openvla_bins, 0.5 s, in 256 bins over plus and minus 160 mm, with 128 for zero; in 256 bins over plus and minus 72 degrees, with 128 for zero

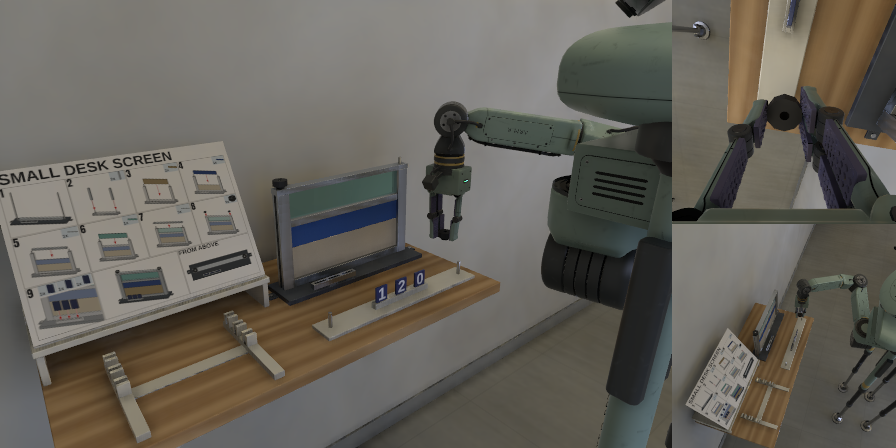R 245 14 1064, 3 94 34, -73 -21 65, 29. Base. Camera 1310, -3 -94 -34

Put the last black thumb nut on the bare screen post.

103 41 153 127 77 109 1 128 128 128
